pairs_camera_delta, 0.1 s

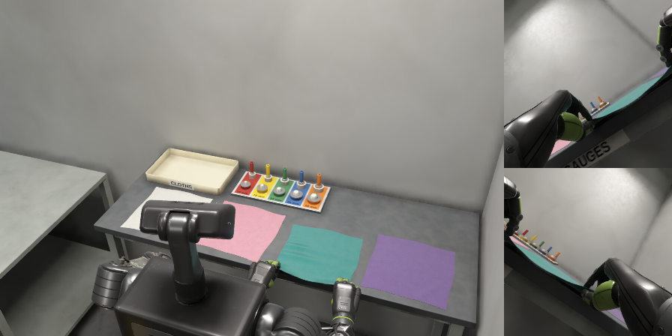R 270 358 1487, 22 -4 98, 8 -100 -6, 0, tips 15 43 122, 16 57 124, 7 44 66, -10 42 59, -21 41 53. L 78 322 1554, 42 0 91, -21 97 10, 0, tips 15 -45 123, 16 -58 124, 7 -45 65, -10 -42 58, -22 -41 53. Base. Camera 1172, -5 -82 -57

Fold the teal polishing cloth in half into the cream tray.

R: position x=+0 y=-2 z=+0 rotation rx=-0.2 ry=+0.0 rz=+0.0 thumb thumb_x=+0 thumb_y=+1 thumb_z=+0 index index_x=+0 index_y=-1 index_z=+0 middle middle_x=+0 middle_y=+0 middle_z=+0 ring ring_x=+0 ring_y=-1 ring_z=+1 little little_x=+0 little_y=+0 little_z=+0 | L: position x=+0 y=-1 z=-1 rotation rx=-0.3 ry=+0.0 rz=+0.0 thumb thumb_x=+0 thumb_y=-3 thumb_z=-1 index index_x=+0 index_y=+2 index_z=-1 middle middle_x=+0 middle_y=+0 middle_z=+0 ring ring_x=+0 ring_y=+0 ring_z=+1 little little_x=+0 little_y=+0 little_z=+0 | base forward=+0 left=+0 turn_left=+0.0
